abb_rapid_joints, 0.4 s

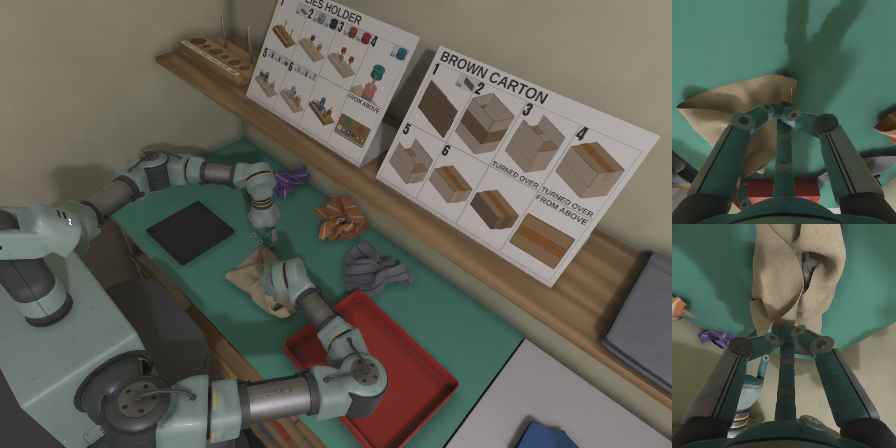R joints 78 35 -87 117 -126 61 100, 476 10 86, 21 60 -78, -86 48 14, 0, tips 0 -6 146, 8 -1 147, -3 7 147. L joints 83 29 -86 81 -127 104 44, 572 145 55, 0 -8 -100, 91 42 -3, 0, tips 0 3 145, 8 -3 148, -6 -3 148. Torso joints 294. Base. Camera 47 -579 1043, 53 46 -71, 70 -71 6
T_ROB_R: MoveAbsJ [77.8,34.9,-87.1,116.7,-126.3,61.3,99.9], vmax, fine, tool0;
T_ROB_R: g_MoveTo 0.0;
T_ROB_R: Set_thumb [0.0,-5.8,146.5];
T_ROB_R: Set_index [8.2,-0.8,147.5];
T_ROB_R: Set_middle [-3.1,6.8,147.1];
T_ROB_L: MoveAbsJ [82.7,28.5,-85.8,81.0,-126.6,103.7,44.3], vmax, fine, tool0;
T_ROB_L: g_MoveTo 0.0;
T_ROB_L: Set_thumb [0.0,3.3,145.4];
T_ROB_L: Set_index [7.8,-2.7,147.6];
T_ROB_L: Set_middle [-6.3,-3.5,148.3];
Set_torso [294.3];
Set_base [0.0,0.0,0.0];

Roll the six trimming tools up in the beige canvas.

T_ROB_R: MoveAbsJ [80.2,38.1,-87.4,114.1,-119.2,59.6,93.5], vmax, fine, tool0;
T_ROB_R: g_MoveTo 40.1;
T_ROB_R: Set_thumb [0.0,20.8,127.2];
T_ROB_R: Set_index [-27.7,-16.0,116.4];
T_ROB_R: Set_middle [27.3,-15.9,116.8];
T_ROB_L: MoveAbsJ [84.9,31.1,-85.3,88.8,-126.2,106.7,48.2], vmax, fine, tool0;
T_ROB_L: g_MoveTo 40.0;
T_ROB_L: Set_thumb [0.0,-20.4,128.2];
T_ROB_L: Set_index [-26.3,15.4,117.5];
T_ROB_L: Set_middle [28.7,16.4,115.6];
Set_base [0.1,0.1,0.0];
